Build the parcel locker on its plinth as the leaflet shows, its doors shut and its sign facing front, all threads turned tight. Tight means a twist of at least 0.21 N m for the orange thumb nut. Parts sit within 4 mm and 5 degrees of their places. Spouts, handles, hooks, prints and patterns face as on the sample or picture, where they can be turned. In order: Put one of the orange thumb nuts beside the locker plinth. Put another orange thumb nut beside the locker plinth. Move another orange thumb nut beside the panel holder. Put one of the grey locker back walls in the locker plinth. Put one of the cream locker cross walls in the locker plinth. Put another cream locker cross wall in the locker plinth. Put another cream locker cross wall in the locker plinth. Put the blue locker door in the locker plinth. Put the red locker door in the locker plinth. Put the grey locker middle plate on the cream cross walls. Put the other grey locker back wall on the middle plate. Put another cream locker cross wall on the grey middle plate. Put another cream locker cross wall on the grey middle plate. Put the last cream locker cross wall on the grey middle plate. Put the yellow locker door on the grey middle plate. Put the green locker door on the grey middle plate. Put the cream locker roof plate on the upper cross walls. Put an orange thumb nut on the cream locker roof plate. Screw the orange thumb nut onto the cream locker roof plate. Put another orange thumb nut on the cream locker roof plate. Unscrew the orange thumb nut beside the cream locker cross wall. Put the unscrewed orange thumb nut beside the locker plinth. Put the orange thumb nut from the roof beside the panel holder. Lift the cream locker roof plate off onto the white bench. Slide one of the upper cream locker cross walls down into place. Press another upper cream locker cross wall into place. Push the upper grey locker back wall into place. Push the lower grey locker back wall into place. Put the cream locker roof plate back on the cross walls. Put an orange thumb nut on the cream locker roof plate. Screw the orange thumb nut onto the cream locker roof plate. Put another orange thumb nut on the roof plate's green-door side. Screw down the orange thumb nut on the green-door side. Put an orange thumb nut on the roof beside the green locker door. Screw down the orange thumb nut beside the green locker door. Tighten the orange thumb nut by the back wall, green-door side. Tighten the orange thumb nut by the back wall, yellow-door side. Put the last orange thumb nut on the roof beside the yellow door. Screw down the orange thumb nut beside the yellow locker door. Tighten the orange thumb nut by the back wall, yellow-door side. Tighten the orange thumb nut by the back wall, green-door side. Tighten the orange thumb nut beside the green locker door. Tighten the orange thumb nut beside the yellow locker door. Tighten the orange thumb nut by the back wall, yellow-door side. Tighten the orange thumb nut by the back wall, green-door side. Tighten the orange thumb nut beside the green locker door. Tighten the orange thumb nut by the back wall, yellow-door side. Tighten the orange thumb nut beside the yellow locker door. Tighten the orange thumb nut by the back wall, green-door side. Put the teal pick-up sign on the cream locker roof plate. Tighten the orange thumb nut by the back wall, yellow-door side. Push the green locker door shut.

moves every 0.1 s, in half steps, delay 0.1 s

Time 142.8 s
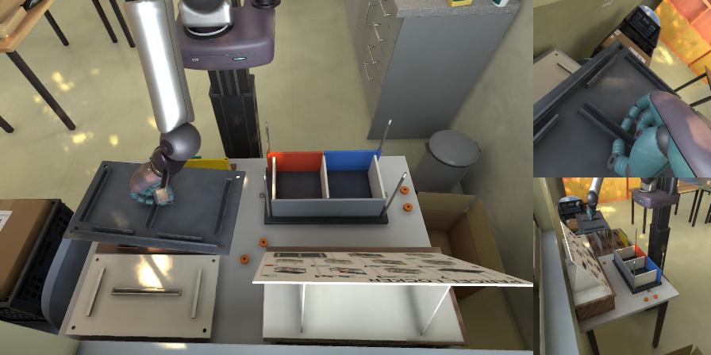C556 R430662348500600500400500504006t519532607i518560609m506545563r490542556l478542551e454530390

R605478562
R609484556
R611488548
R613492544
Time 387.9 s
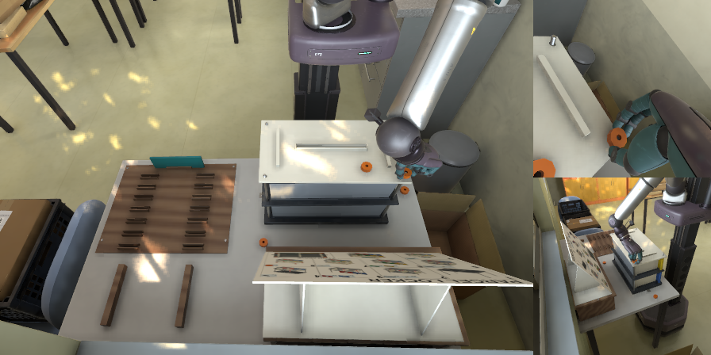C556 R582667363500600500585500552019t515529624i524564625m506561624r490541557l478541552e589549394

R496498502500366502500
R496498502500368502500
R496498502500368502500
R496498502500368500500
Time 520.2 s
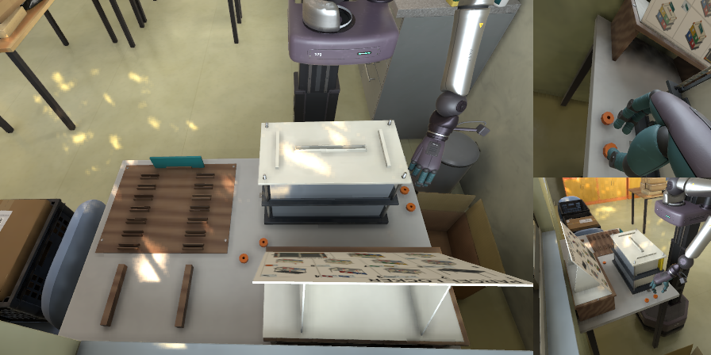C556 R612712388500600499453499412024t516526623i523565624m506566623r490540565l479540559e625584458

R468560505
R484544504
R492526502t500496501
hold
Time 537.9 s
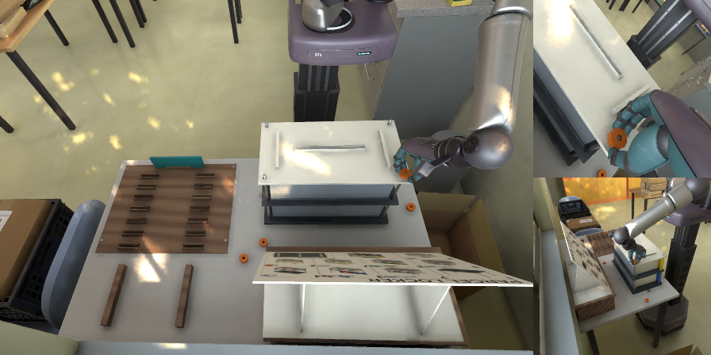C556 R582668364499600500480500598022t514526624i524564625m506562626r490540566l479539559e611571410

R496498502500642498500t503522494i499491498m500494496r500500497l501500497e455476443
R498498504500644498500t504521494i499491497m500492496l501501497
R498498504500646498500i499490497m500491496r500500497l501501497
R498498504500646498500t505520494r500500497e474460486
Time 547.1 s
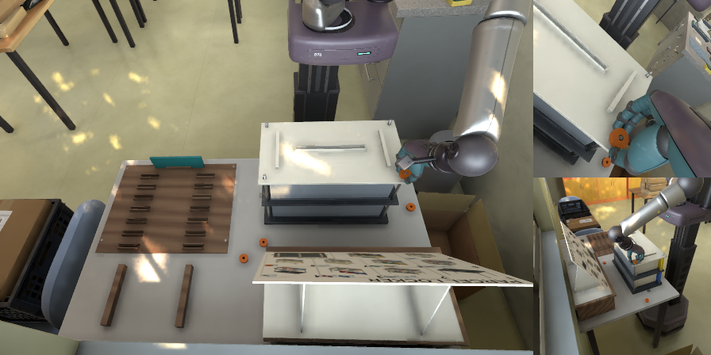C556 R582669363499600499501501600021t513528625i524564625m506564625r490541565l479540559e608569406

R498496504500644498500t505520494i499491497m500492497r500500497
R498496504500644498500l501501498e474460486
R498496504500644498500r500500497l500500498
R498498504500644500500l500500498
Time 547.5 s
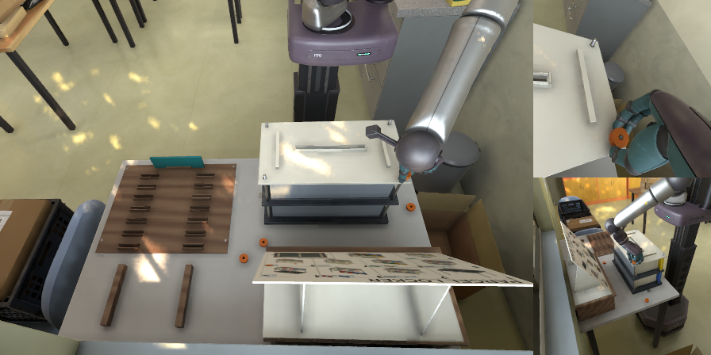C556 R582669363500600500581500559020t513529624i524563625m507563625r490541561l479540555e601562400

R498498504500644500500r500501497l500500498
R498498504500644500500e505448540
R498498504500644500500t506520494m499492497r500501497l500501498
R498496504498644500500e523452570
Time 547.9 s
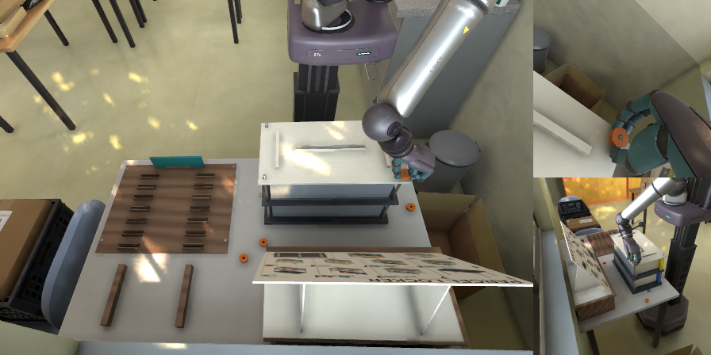C556 R582669363500600500598500480020t513529624i524563625m507563625r490541558l478540553e601553405

R498498504498644500500e531454585
R498498504498644500500t506520494r500501499l500501499e538460601
R498498504498644500500
R498498504498644500500e540478617
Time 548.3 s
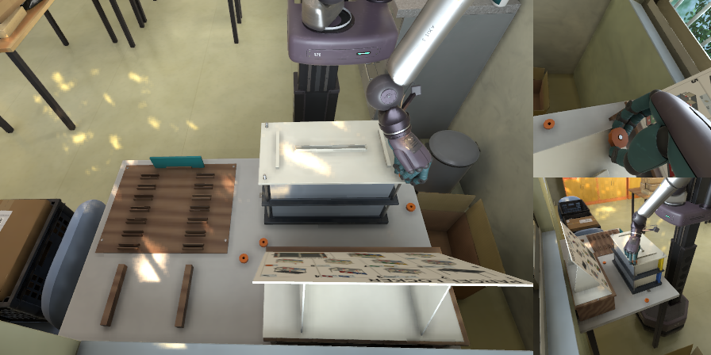C556 R581669363500600500551500414019t514528624i524563625m506562625r490542556l478541551e606546420

R498498504500644500500
R500498504500644500500
R500498504500646500500
R502498504500646500500e545552571
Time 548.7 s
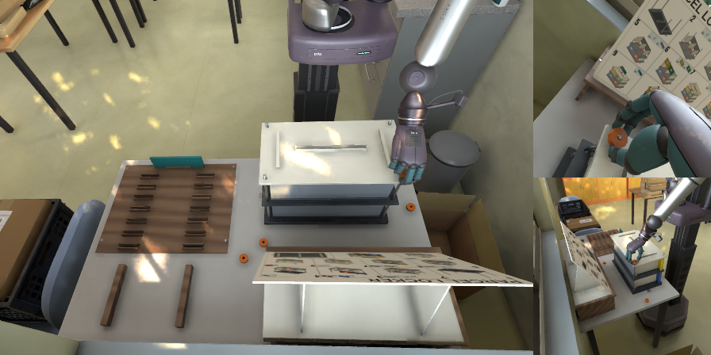C556 R581669363500600500471500404019t514528625i525563625m506561625r490542556l478542551e612546436

R502498504500644500500
R502498502500644502500
R500498502500644502500e519562462
R500498502500644502500
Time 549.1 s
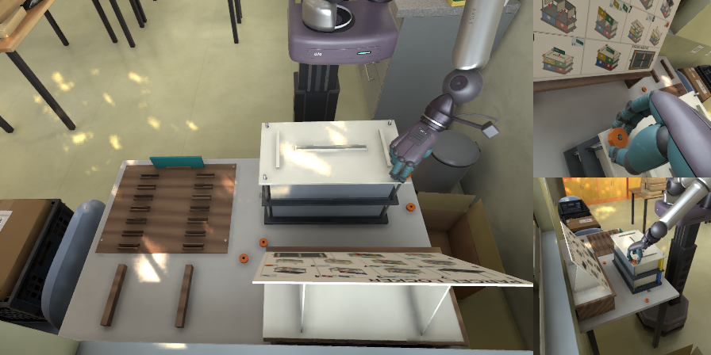C556 R581669364501600500409501458019t514528624i525563625m506562625r490542556l478542551e617556439

R500498502502644502500
R498498500502644500500
R498498500502644500500
R498498502502644500500
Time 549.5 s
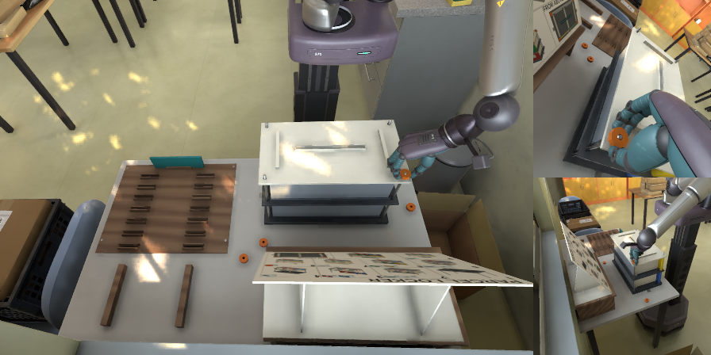C556 R582669364500600499408500539019t515528625i525563625m506562625r490542556l478542551e615563423

R496498502502644498500
R496498502502636498500
R496498502502598498500t510520494i497491497m500494497e463506437
R498498502500486500500t516520494
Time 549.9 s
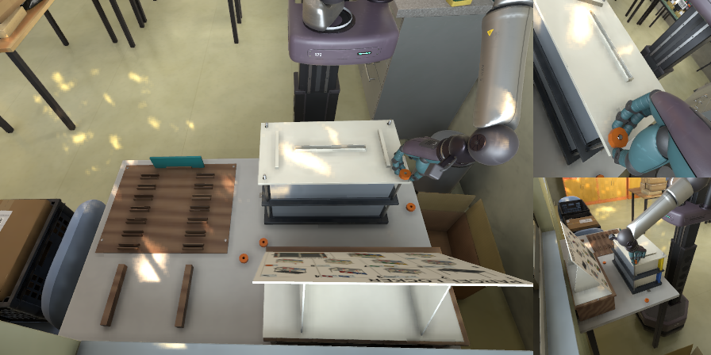C556 R582669364500600500464500593017t506530623i525562625m506562625r490542556l478542551e607565407

hold
hold
Rt508519494i498488497
hold
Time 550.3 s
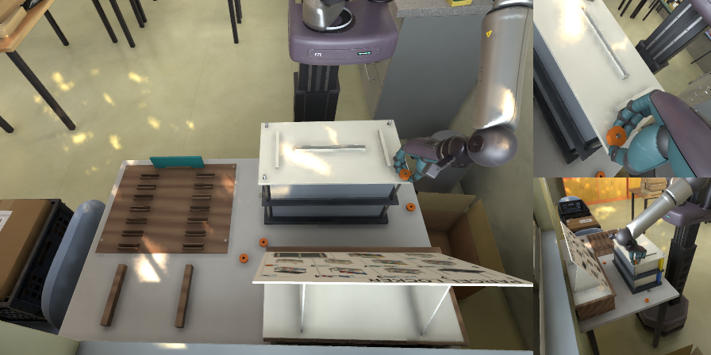C556 R583669364500600499452501588019t516529624i523565625m506560624r490542556l478542551e610565411

R496498502500500500500
hold
hold
Rt506519494i499489497m500497499
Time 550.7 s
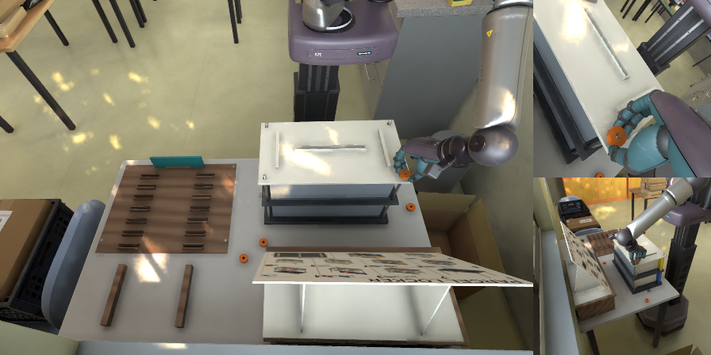C556 R583669364500600499452500588019t515529624i523565626m506561624r490542556l478542551e610565411

Rt505517495i499490497
Rt502508498i500495499m500499499
Rt500499500i499500500m500500499
Rt500497500i499503500m500502500
R496500500t501496500i499505500m500504500
Rt501495500i500506500m500507501r500498502l500499501
R498500502i501506500m500508501r500498506l501498505
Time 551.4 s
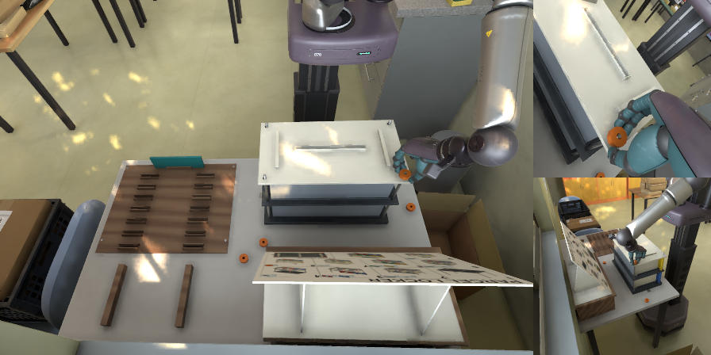C556 R582669363500600499452500588027t515525624i522569625m506565624r490542556l478542551e610565411

Rt500498500i502505500m500506501l500499503
Ri502504500m500503501l501499506
R498484504r500500502
R494466504r500500502l501499504
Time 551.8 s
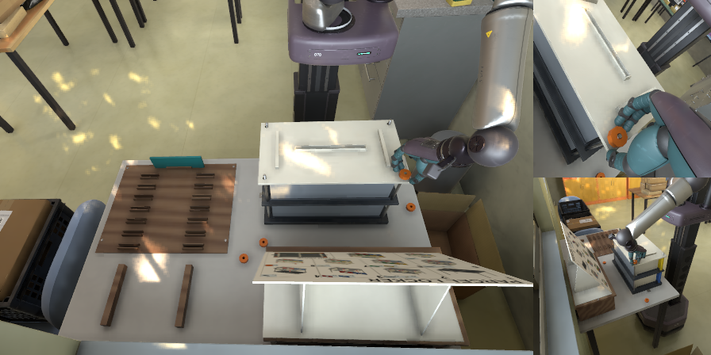C556 R582669364500600499451500587034t515523624i524573625m506571625r490540562l478540557e610565411

R486446502500498500500i500498500m500499500r500500502
R476438498500494500500i499497500r500500502
R452448489500472500500r500500502
R424466481500442500500r500500502
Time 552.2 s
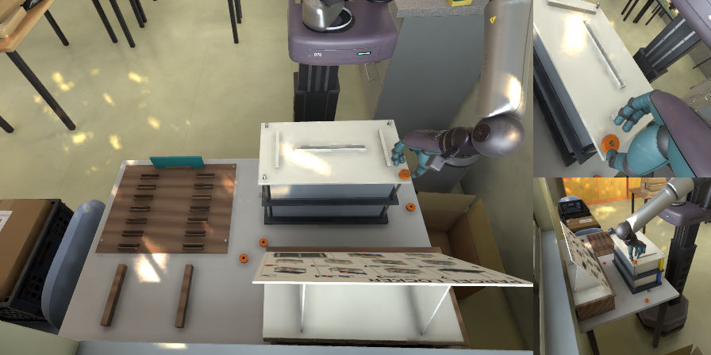C556 R579660363500600499447500585033t515523624i524571625m506570625r490540565l479539559e609558413

R394486472500414500500i500499500
R377502468500400500500
R367516466500396502500e500490508
R363524466500396502500e494494496
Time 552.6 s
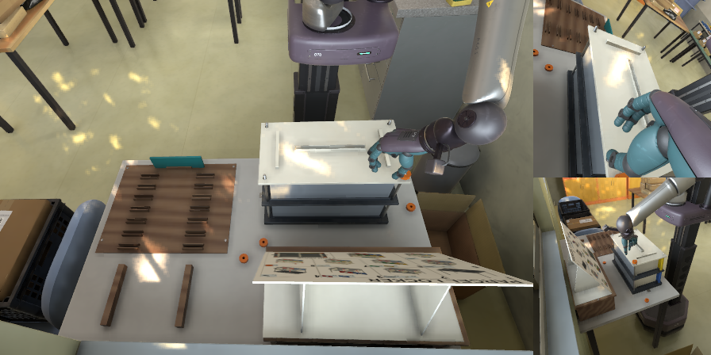C556 R560659358501600500412501548033t515523624i524570625m506570625r490540566l479539559e608555415

R363532468500396502500
R363536468498396502500
R362540470498398502500
R364542470498398502500
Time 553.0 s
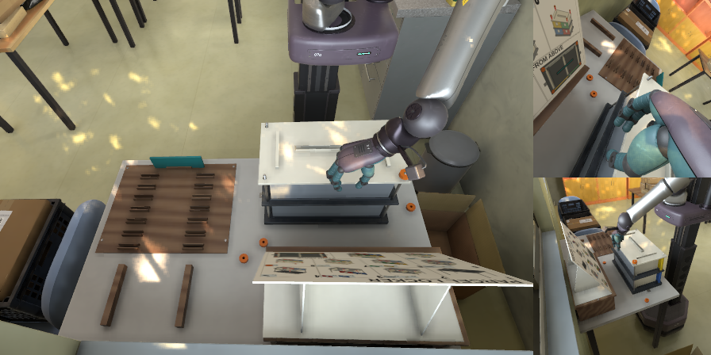C556 R538665352501600500401501490033t515523624i524570625m506570625r490540566l479539559e603553409

R364542470500398502500
R364542470498398500500
R364542470498398500500e296480369
R366546472498396498500e276500382
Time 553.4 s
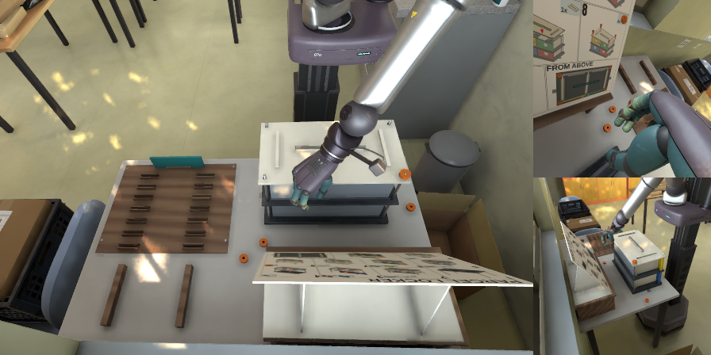C556 R515672346500600501423501436033t515523624i524570625m506570625r490540566l479539559e578548388

R372554472498394498500e274526402
R378560474498394498500
R382568474496392498500
R384574476498390498500e307596461
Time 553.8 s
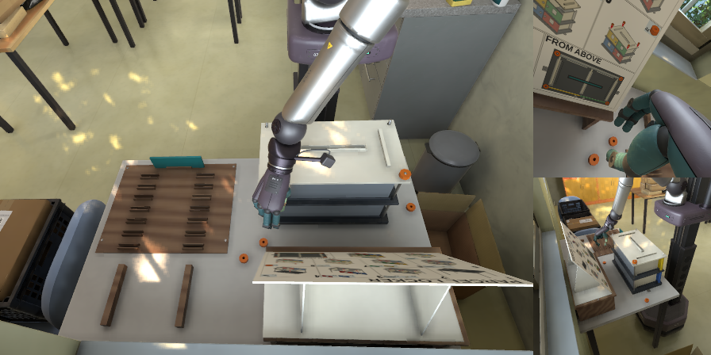C556 R494682340499600501474501404033t515523624i524570625m506570625r490540566l479539559e542554374

R390582478498388498500e330622473
R396586480500388498500
R410596484500398498500
R422606487500412498500
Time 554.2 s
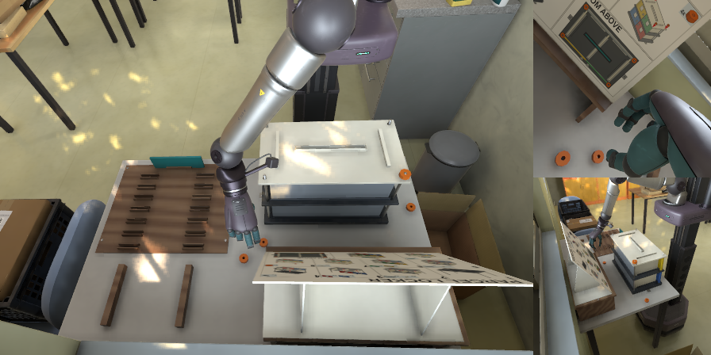C556 R478694336499600500530500404033t515523624i524570625m506570625r490540566l479539559e521568370

R452618491500438498500
R480624492500464498500
R502612494498484500500
R508590496
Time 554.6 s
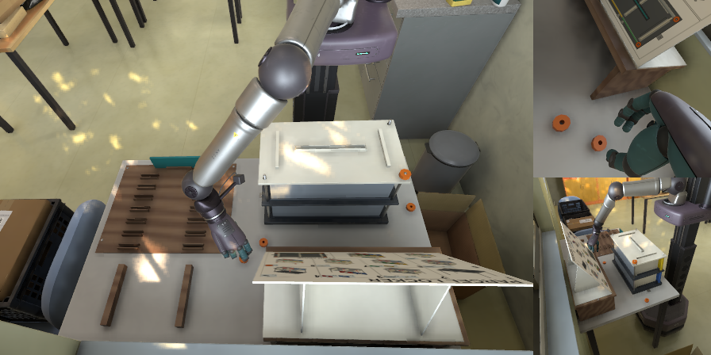C556 R471716334501600501561501421033t515523624i524570625m506570625r490540566l479539559e505598374

R506556500
R502528502
hold
hold
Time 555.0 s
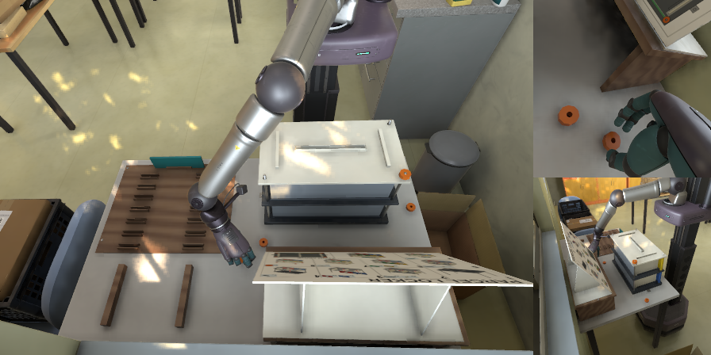C556 R471723334500600500562500421033t515523624i524570625m506570625r490540566l479539559e503605375

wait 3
R502498500
R504498498
hold
R502498500
hold
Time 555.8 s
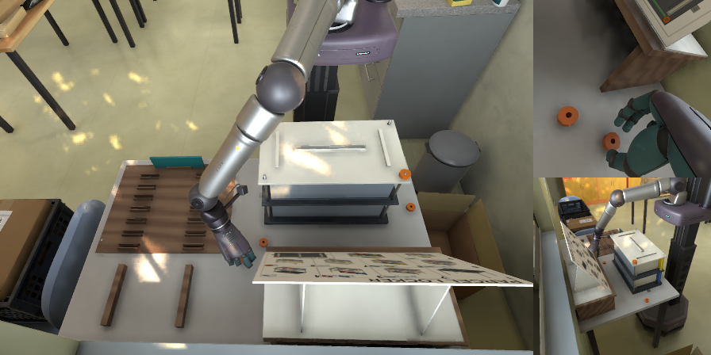C556 R472723334500600500562500421033t515523624i524570625m506570625r490540566l479539559e504605375

hold
R500512502
R500524500
R500532500
R500532502
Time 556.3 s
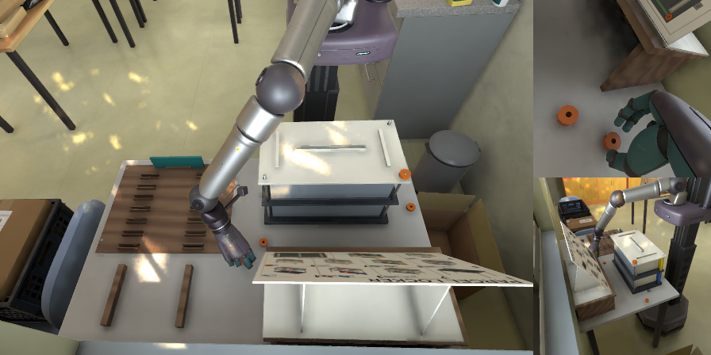C556 R471726333500600500562500421033t515523624i524570625m506570625r490540566l479539559e503608376

R502520502
R502510502
R502502500500500500500
hold
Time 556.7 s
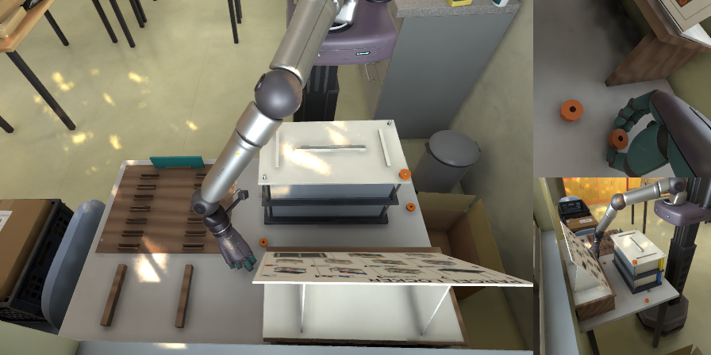C556 R471729333500600500562500421033t515523624i524570625m506570625r490540566l479539559e502611377

hold
R500498502
Rt500505500i500496500m500495500
hold
Rt500505500i500496500m500495500
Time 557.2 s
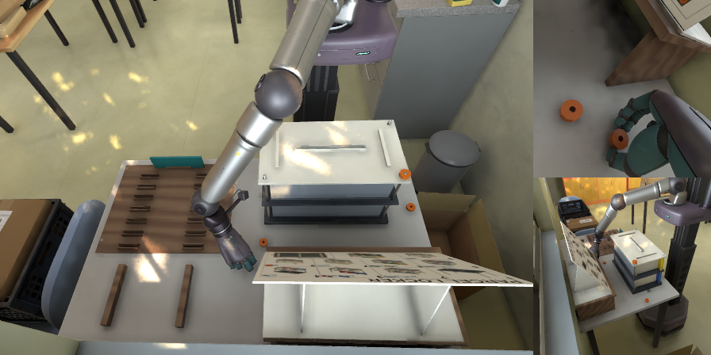C556 R471730333500600500562500421028t515525625i524568625m506568625r490540566l479539559e502611377

Rt500505500i500496500m500495500
Rt499500500i500496500m500499500
Ri500495500m500500499
Ri500497500
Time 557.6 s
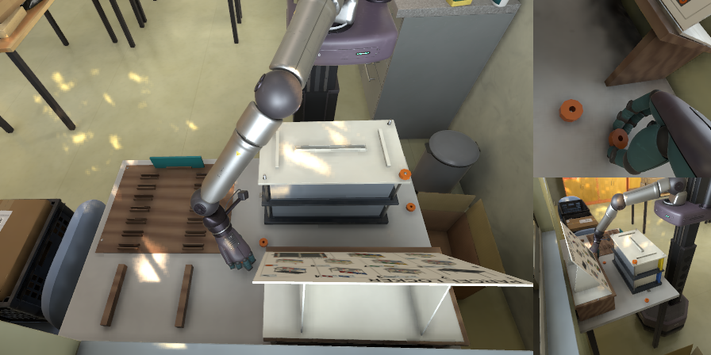C556 R471729333500600500562500421023t515526625i524564625m506565626r490540566l479539559e502611377

Rt501510498m500495499r500500499
Rt502516496i499497498m500493498r500500497l500500497
Rt501511498i499499499m500495499l501500497
R500484502t501511498i499497499m500494498r500500497
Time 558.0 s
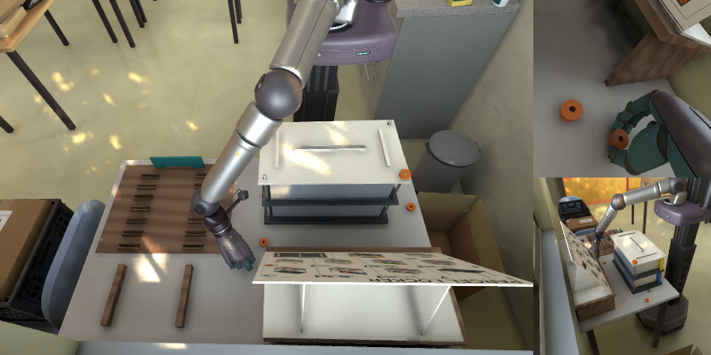C556 R471729333500600500562500421021t516529624i524563625m506565625r490540564l479539558e502611377

R500460502t500512497i499495499m500493498r500500497l501501498
R502426506500490500500i499494498m500492497l500500498
R504398512500470500500t500513496r500500497l500500498
R506380520500446500500r500500497l500500498
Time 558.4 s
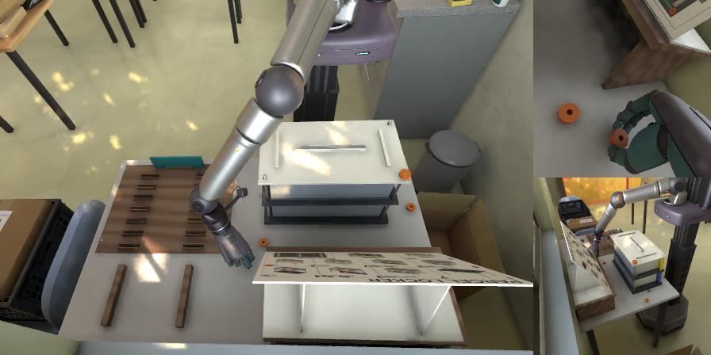C556 R471722334500600500564500423020t516529625i523563625m507565626r490540561l479539555e504602375

R506370528500422500500t500515496m499491497l500501498
R509366536502408500500t501516495i499493498m499490496r500501497l500501498
R511366540502402500500t501517495l500501498
R517366544502402500500
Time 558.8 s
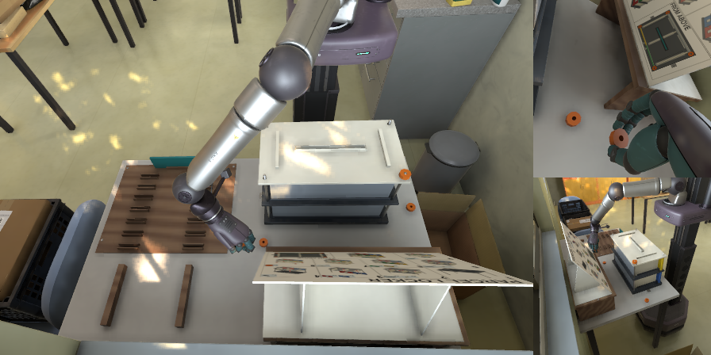C556 R472701338499600499590500457020t516529624i523563625m506564625r490541558l479540552e508590372

R523368546502404498500t500517495r499501499l500501499
R529370550502406498500
R533372557502408498500
R541378563502408500500r500502499
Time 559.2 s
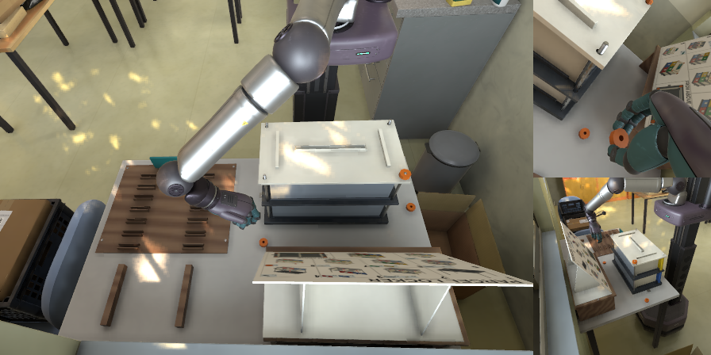C556 R476679346500600499599500511020t516529624i523563625m506564625r490542557l478541551e518578370

R547384569502406500500
R555402577502406500500
R561424585502406500500
R555458581502418500500
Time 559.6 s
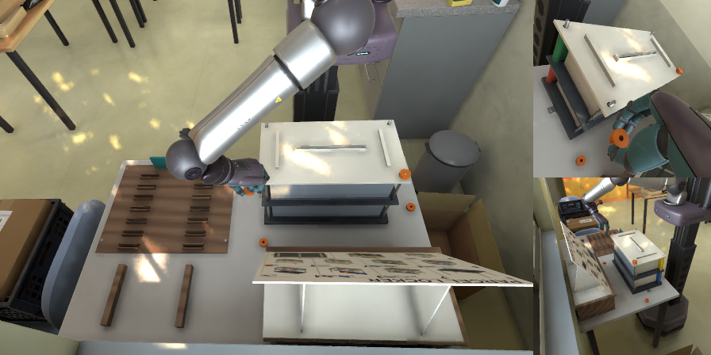C556 R484661357499600499580501560020t516529624i523563625m506564625r490543556l478541551e536564370

R541496561504440500500
R523518536504464500500
R510520518
R502510508
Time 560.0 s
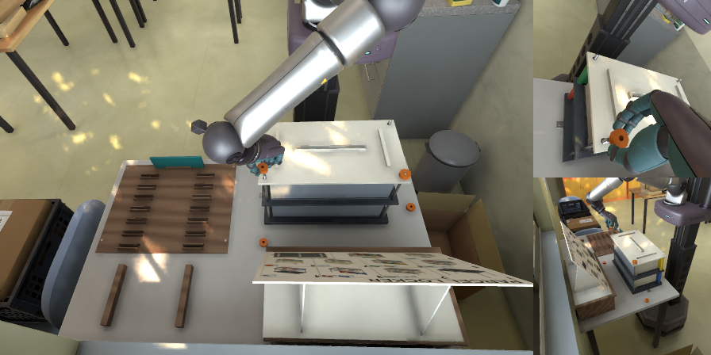C556 R491659366500600500556500583020t516529624i523563625m506564625r490543556l478541551e547562371

hold
hold
hold
Rt499517495m500490496
hold
